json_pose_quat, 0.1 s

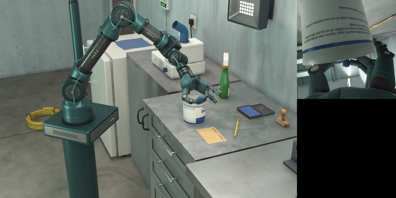R 684 4 115, 63 -55 -54, 72 68 15, 14, tips 0 -20 128, 35 78 145, 12 11 131, -12 14 130, -35 78 145. Camera 1173 -1590 900, -38 82 -42, 91 41 -3
{"arm": {"position": [0.684, 0.004, 0.115], "rotation": [0.461, 0.382, 0.791, -0.127], "gripper": 0.014, "thumb": [0.000, -0.020, 0.128], "index": [0.035, 0.078, 0.145], "middle": [0.012, 0.011, 0.131], "ring": [-0.012, 0.014, 0.130], "little": [-0.035, 0.078, 0.145]}}

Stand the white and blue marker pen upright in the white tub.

{"arm": {"position": [0.684, 0.004, 0.114], "rotation": [0.461, 0.382, 0.791, -0.126], "gripper": 0.016, "thumb": [0.000, -0.021, 0.128], "middle": [0.012, 0.012, 0.131], "ring": [-0.012, 0.015, 0.130]}}
